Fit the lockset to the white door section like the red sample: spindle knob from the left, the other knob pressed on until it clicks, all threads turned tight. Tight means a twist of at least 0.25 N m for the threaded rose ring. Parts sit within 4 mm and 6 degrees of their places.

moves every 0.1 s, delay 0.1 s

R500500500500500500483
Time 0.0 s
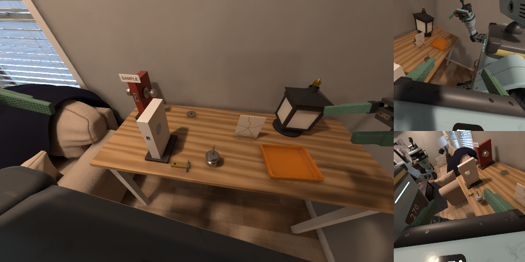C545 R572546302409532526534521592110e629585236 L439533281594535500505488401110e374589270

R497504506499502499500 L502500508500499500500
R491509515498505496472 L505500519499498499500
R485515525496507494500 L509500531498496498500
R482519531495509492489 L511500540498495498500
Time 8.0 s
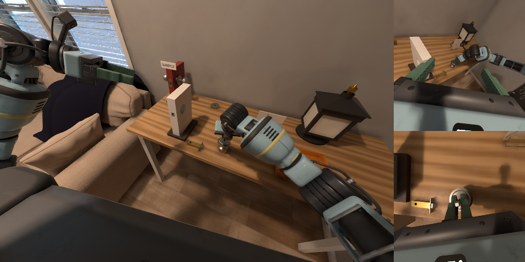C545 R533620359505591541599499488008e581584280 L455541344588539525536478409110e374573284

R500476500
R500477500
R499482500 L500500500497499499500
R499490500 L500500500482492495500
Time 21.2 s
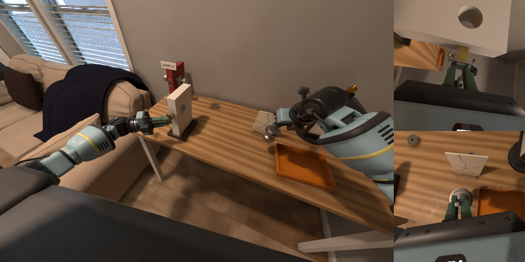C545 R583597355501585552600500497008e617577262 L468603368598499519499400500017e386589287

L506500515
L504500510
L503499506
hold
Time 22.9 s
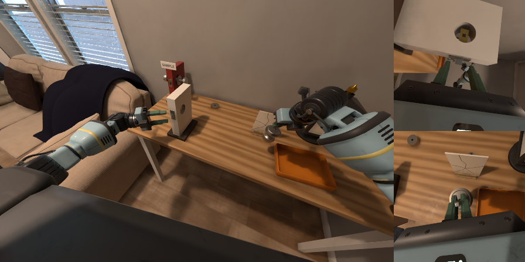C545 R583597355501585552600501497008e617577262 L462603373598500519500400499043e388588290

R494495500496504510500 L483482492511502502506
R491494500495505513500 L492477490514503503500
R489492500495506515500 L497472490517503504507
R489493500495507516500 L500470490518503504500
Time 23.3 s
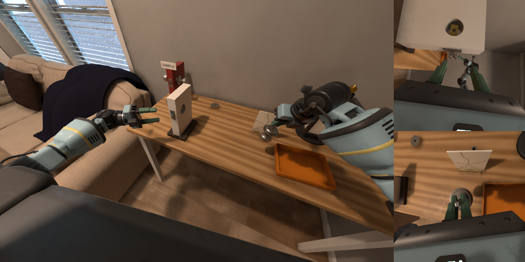C545 R580595355492588548599514491008e616576264 L454596370599501516504401485055e382584286

R489492500494507516500 L501469490519504504506
R488492500494507517500 L501469490519504505500
R488491501494507517500 L501469490519504505506
R488492501494507516500 L501470490519503504500
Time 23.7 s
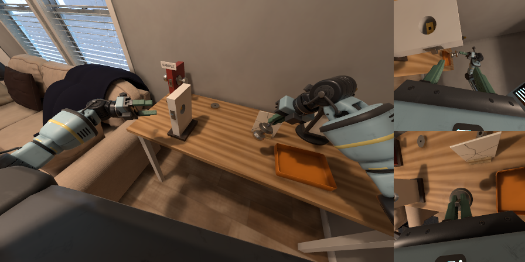C545 R575592355475588541591536479008e613577266 L455583365599504512509410458068e378579285

R489491501494508516500 L501471490519504504505
R489491500494508517500 L501470490518504504500
R488492500494507517500 L505473491518504504500
R488491501494507517500 L511479492519503504500
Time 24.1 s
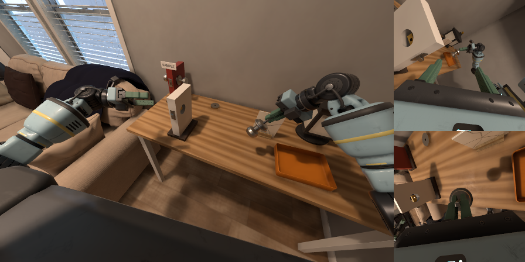C545 R570589355459583536577553465008e610578268 L455570361599508508511426434079e375575285

R488491502493507516500 L518487495519503504500
R488490502492508515500 L526495497519503504500
R487490502491508514500e490504506 L532501499519503504500
R485490502490509513500 L537505499519504504500
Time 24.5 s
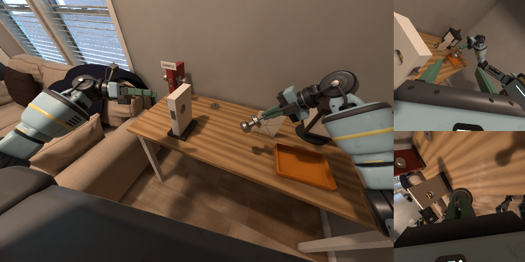C545 R565585356444576533558565451008e608579270 L462564359599513506512448415079e377574287

R484490502489509512500 L539507499519504503500
R483488503488509511500 L539507500519503503500e518506514
R483489503487509511500 L538508500518503504500
R483489503487509511500 L538507500519503504500
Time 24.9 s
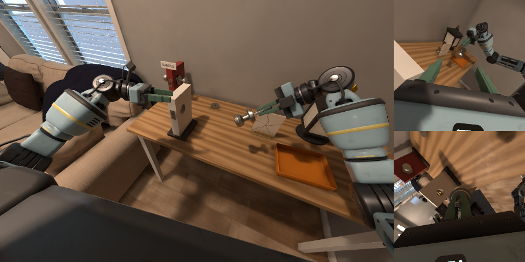C545 R558581356435570529539563433008e603579273 L479566359599517505509475404079e385578293

R484489503487509510500 L538508500519503503500
R483489503486510510500 L539507500519503503500
R483489503487509510500 L538507500518503504500
R484489503487509510500 L536507500518503504500
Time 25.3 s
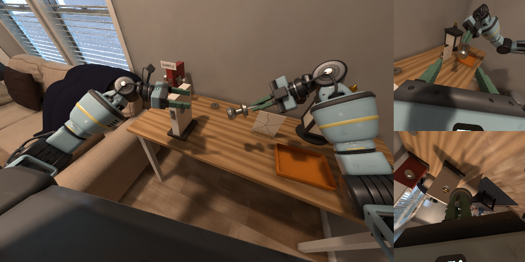C545 R551576358429566524520552417008e598577277 L495570359598520505505503400079e394580300

R486490503489508509500 L532506501516502503500
R488492503491507508500 L527505500513502502500
R492494502494504506500 L518502500509501502500
L508502500
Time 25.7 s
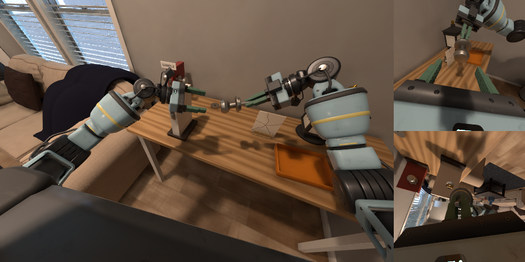C545 R545572359424561522504539408008e594576279 L509572359597524507500526404079e403582304

R499499500 L501500500501500500500
hold
L500500500
L504501500
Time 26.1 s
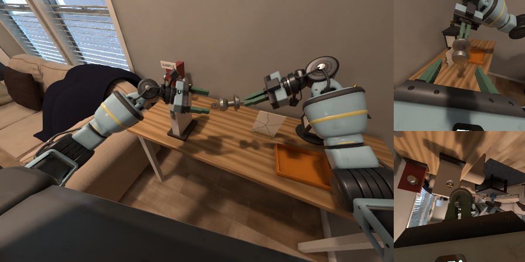C545 R544572359423560522502536407008e594576280 L512573359597524507499530405079e405582305

L512503500
L520504500500500501500
L526506499
L527506499
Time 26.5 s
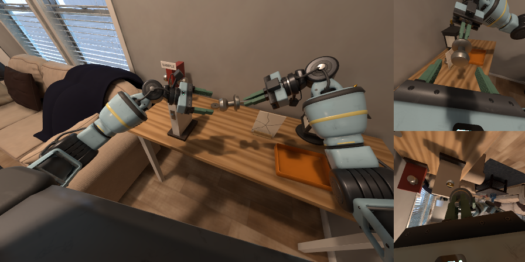C545 R544572359423560522502536407008e594576280 L516574360597525507499530405079e408582306

L525507500
L520505501
L515503501
L509502500
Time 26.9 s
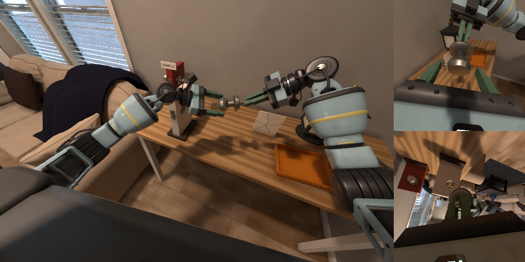C545 R544572359423560522502536407008e594576279 L527576360597525507499530405079e416583309

hold
hold
L500500500500500500460
L500500500500500500460
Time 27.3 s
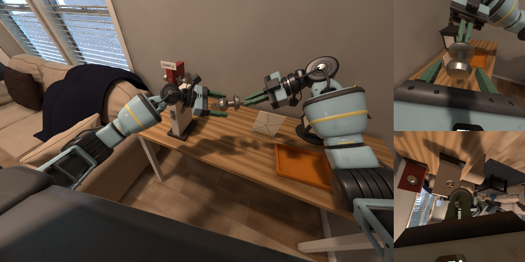C545 R544572359423560522502537407008e594576279 L529577360597525507499530405079e418583309

L500500500500500500460
L500500500500500500460
L500500500500500500490
R500499500500501501500 L500500500500500500490
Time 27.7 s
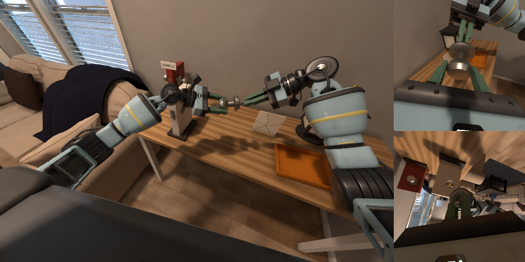C545 R544572359423560522502536407008e594576279 L529577360597525507499530405054e418583309

L500500500500500500490
hold
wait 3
R500499500500500500534
hold
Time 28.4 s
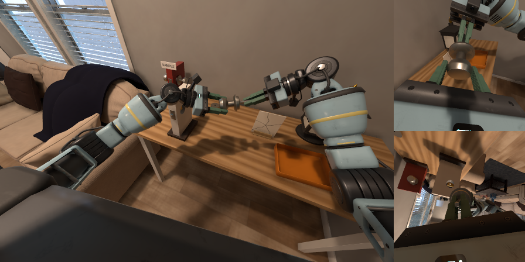C545 R544572359423560522502536407008e594576279 L529577360597525507499530405054e418583309

hold
hold
hold
hold
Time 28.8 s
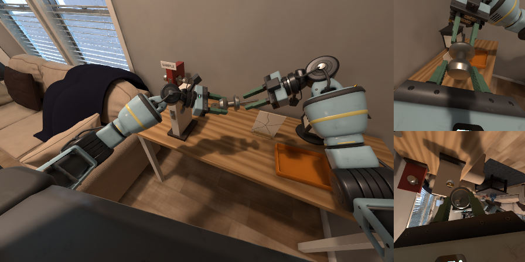C545 R544571359423560522502536407042e594576280 L529577360596526507499530405054e418583309

R504497498
R511491496
R519486494500500500506
R525483493500500499500 L499498500
R528487494501499497512 L498496500
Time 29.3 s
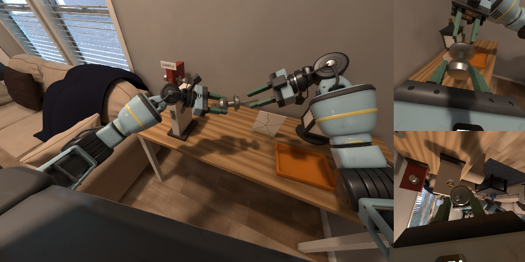C545 R548568358423560522501536407045e596574279 L529577360596525507499530405054e418583309

R528495497502496494500 L497494501
R526506500504494491511 L496491502
R524516504505493488500e503492501 L494488503
R524524506506492486510 L492485503
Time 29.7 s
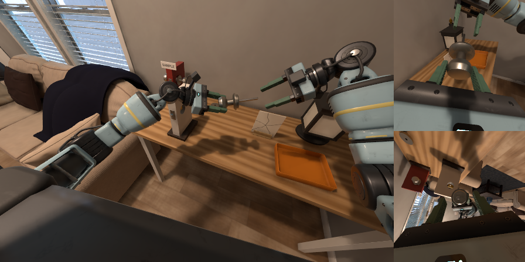C545 R560566357427565521509539408069e601569278 L528575360596525507499530405054e417582310

R523528508506491484500 L492484503
R524528508506491483511 L492483503
R524529508507492484500 L493484503
R523528508507492484505 L492484503
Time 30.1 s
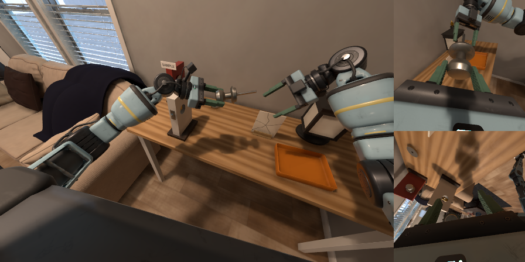C545 R570577360440578519530543415090e602565279 L525568362596526507499530405054e416579311

R522527508506492484500 L492485503
R520523508506493486500 L493487503
R517520507505494489500 L495489503
R512513504503496492500 L497492501
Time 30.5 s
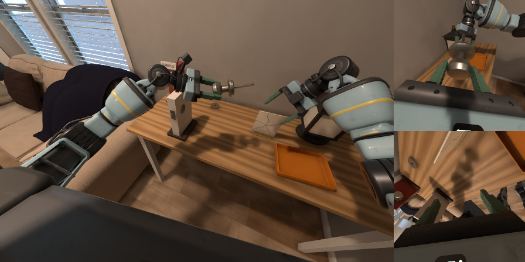C545 R580588363456587521549542424095e603565279 L521562363596526507499530405054e414576312

R506505502
R501501500
R500500500500500500500
R500500500
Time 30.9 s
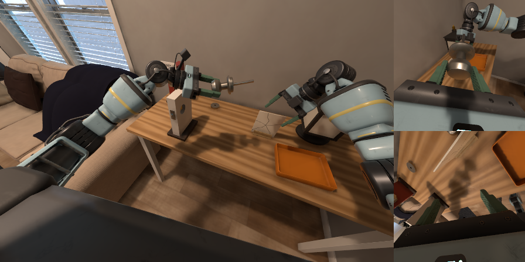C545 R583592365462590522555541427095e603564279 L521560363596525507499530405054e414575312

hold
B501501500
B502504500
B505507501
B507511501
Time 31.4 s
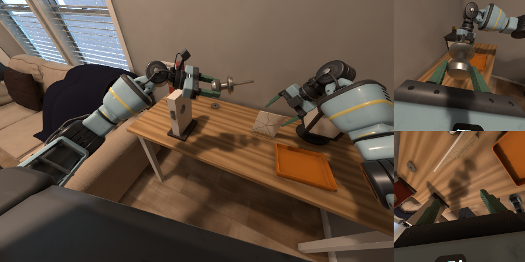C545 R583592365461590522555541427095e602564279 L520560363596526507499530405054e413575312

B510515502
B512519502
B515522502
B517526502
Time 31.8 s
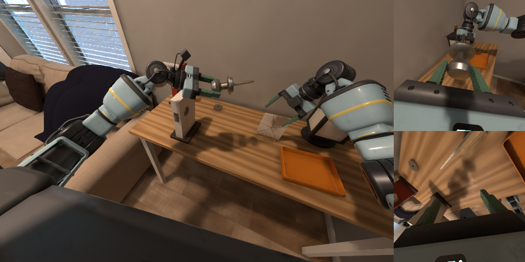C545 R583592365461590522555541427095e602564279 L521560363596526507499530405054e414575312

B519529503
B520531504
B521533504
B522534503
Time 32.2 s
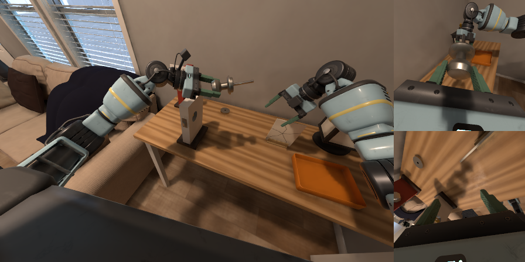C545 R583592365461590522555541427095e602564279 L521560363596526507499530405054e414575312

B524536503
B525538504
B526539505
B525539504
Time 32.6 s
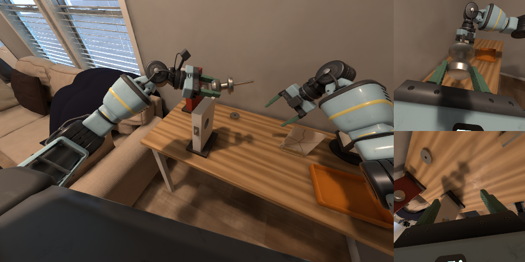C545 R583592365461590522555541427095e602564279 L520560363596526507499530405054e414575312

L500499500 B525540504
B525539504
B525538504
B524537504
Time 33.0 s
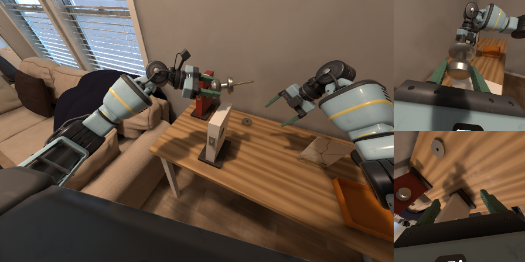C545 R583592365461590522555541427095e603564279 L521560363596525507499530405054e414575312

B523536504
B522533503
B521531503
B519529503
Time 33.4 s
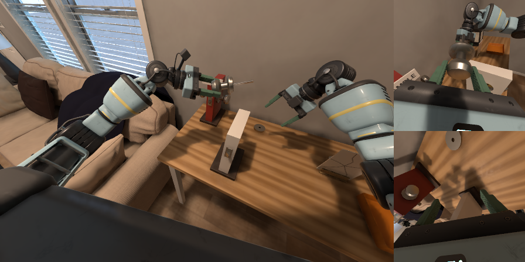C545 R583592365462590522555541427095e603564279 L521560363596525507499530405054e414575312

B517526503
R500500499 B515523502
B512519502
B510516502
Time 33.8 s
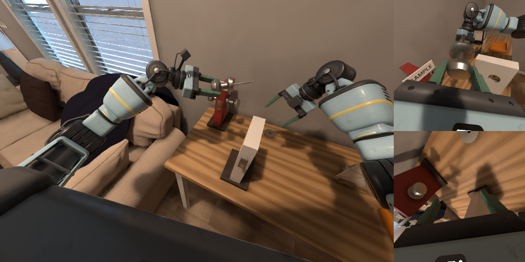C545 R583592365462590521555541427095e603564278 L521560363596525507499530405054e414575312

B508512502
B506508501
B503504500
hold
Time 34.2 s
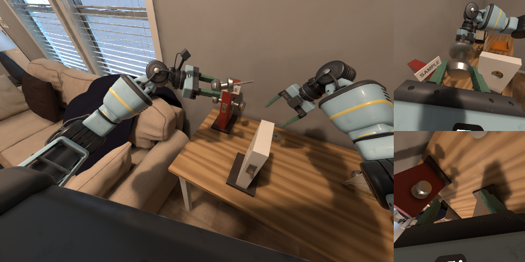C545 R583592365462590521555541427095e603564278 L521560363596525507499530405054e414575312

hold
hold
hold
hold
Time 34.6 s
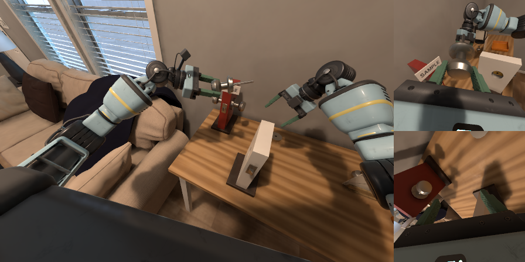C545 R583592365461590522555541427095e602564279 L521560363596526507499530405054e414575312

R504505501501498497500
R509510501503496493500
R512515502504494489500
R514517503505493488500
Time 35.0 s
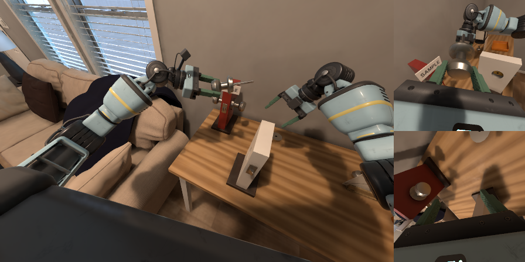C545 R584594365465591522559540429095e603565278 L521560363596525507499530405054e414575312

R515519503506492487500
R517520503506492486500
R517521503506492485500
R517521503506492485500
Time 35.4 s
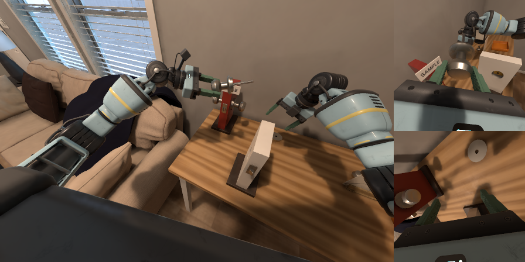C545 R591602366480594527573533440095e605568276 L521560363596525507499530405054e414575312

R517523503506492486500
R518524503506492486500
R518525503506492486500
R518526503506492486500
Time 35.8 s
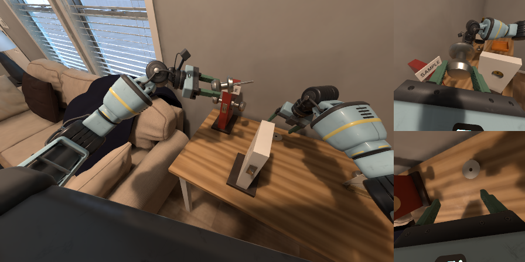C545 R598612368497594534585521452095e608572273 L521560363596525507499530405054e414575312

R518526503506493486500
R516524502506493487500
R514520502505494489500
R511516501504495491500
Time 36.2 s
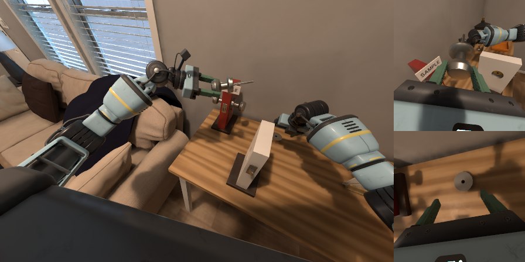C545 R606623369511590543593506463095e610577269 L521560363596526507499530405054e414575312

R506509501502497495500
hold
hold
hold
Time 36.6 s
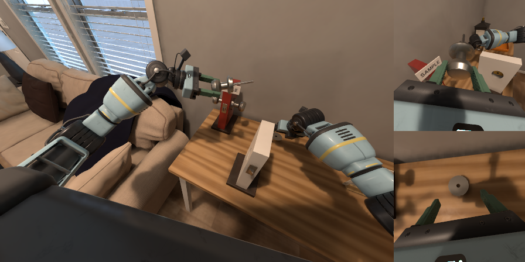C545 R609627370516587547595500468095e610579267 L521560363596525507499530405054e414575312

R501506504502499500500
R503512508503497499500
R504518511504496498500
R503519514504496498500
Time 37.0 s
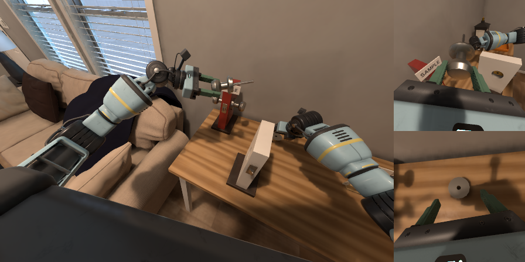C545 R609630372515586549595500470095e609580268 L521560363596526507499530405054e414575312

R503521514503496499500
R503520513
R504517511502499500500
R502513509
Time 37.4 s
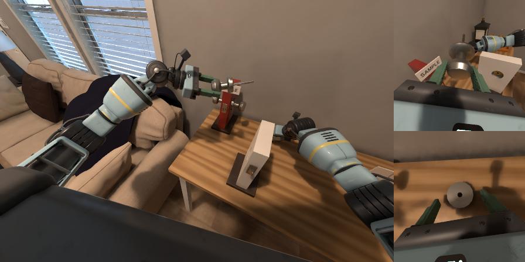C545 R611639378514583553597500475095e603581271 L521560363596526507499530405054e414575312

R502509506
R501506504
R501504502
hold
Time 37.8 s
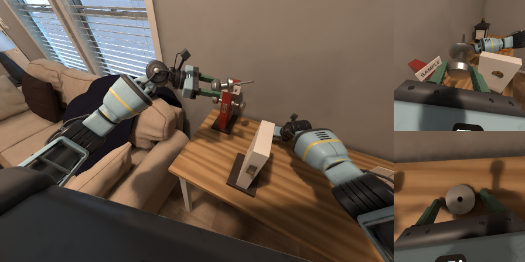C545 R611643381514583555597500475095e598581275 L521560363596525507499530405054e414575312

R500500500
R500500500500500500460
R500500500500500500460
R500500500500500500460
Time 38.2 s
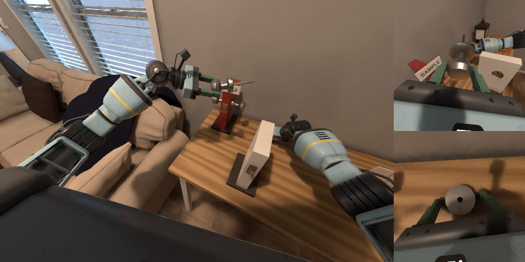C545 R612643381514583555597500475092e597581276 L521560363596525507499530405054e414575312

R500500500500500500460
R499500500500500500460
R499500500500500500490
R500500500500500500490
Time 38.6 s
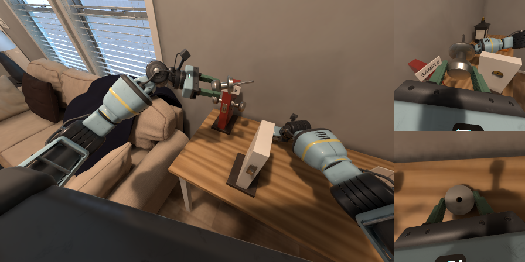C545 R611643381514583555597500475063e597580276 L521560363596525507499530405054e414575312

R500500500500500500490
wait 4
R500491500
R500482500
R499476498501499502500 L500501498499501500500
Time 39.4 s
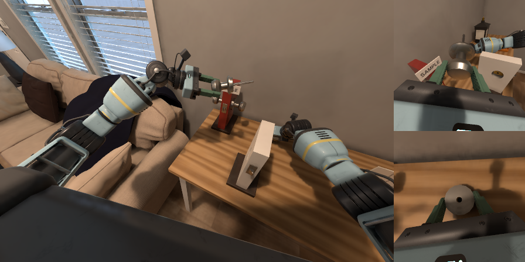C545 R611642381514583554597500475063e598580275 L521560363596526507499530405054e414575312

R497476496503499504500 L500504497499502501500
R496480493506498507500 L499507495498502502500
R493485490507496510500 L499509493497503502500
R492489488509495513500 L499512492496505503500
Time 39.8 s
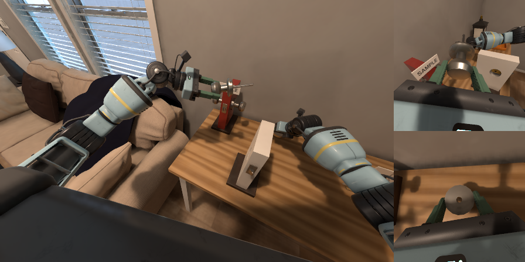C545 R610632378506580559597509478063e606580270 L520563362596528504496528404054e414575312

R490491487511495514500 L499514491495505504500
R490494486511495514500 L499514490495505504500
R490493486511495515500 L498514490495505503500
R490492486511495515500 L498513491496505503500
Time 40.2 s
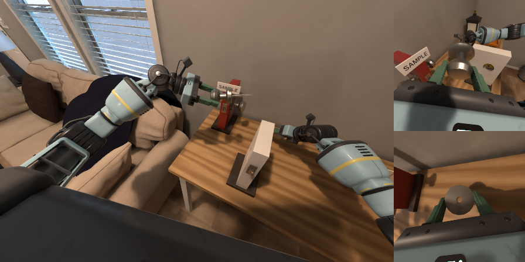C545 R606628373486570570594531488063e615586258 L520568358594533495487521403054e414576312

R490493486511494514500 L499514491496506504500
R490492486511494514500 L499513491495506504500
R490492485511495515500 L498514491495505504500
R489491481511496515500 L497515490496505504500
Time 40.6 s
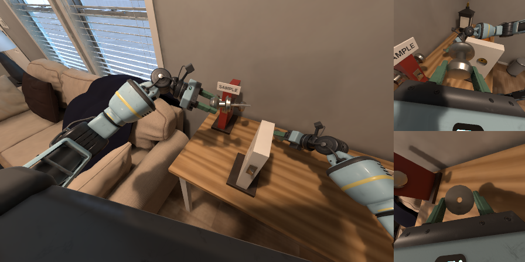C545 R601625367467553578585552501063e619591247 L519574354591537485478513403054e415576312

R486490477511496514500 L497517489497505503500
R483488471512496514500 L497518489497505503500
R480486465512496515500 L497519489497505504500
R478485459511497515500e492525455 L497519488497505504500
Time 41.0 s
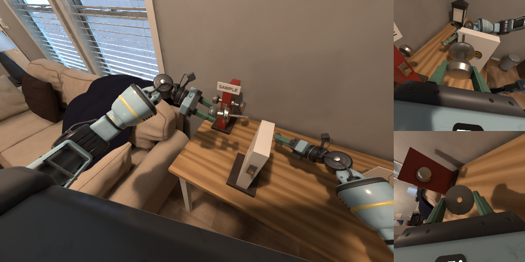C545 R595620355453531583572568515063e620598235 L518582350588541476471507405054e416578311

R476484455511498515500 L496520488498504504500
R474485453512498515500 L496521488498505504500
R474484453512497515500 L496520488498505503500
R475484453512497515500 L496520488497505503500
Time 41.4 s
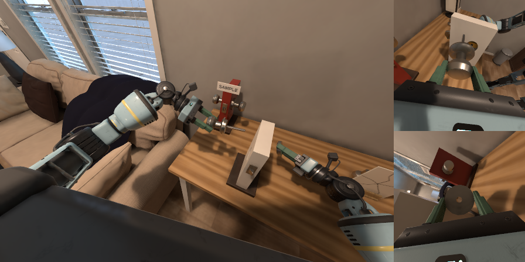C545 R586614336447506584555578529063e616608215 L517591344583546468464502407054e416580310

R475484453512498515500 L496520488497505504500
R476485454511498515500 L496519489498505504500
R478485457511498514500 L497518489498504503500
R481487463509498512500 L497516490498503502500
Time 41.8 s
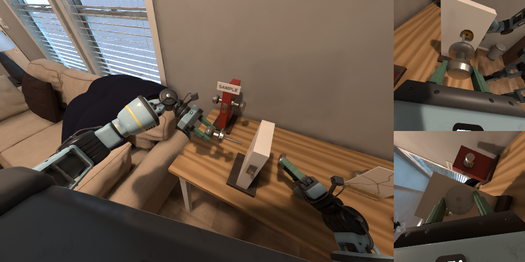C545 R577607316446481582537583543063e601618196 L515599339578549461457496410054e416582309

R485490471507498509500 L498512492498503502500
R491495483505498505500 L499506496
R496499495502499502500
hold
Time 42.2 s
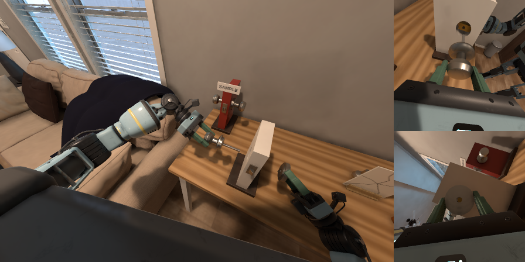C545 R572603306447468579527582551063e589621186 L514604337575550457454493411054e416584308

hold
L504501499500501499500
L510502498
L514502496500501498500
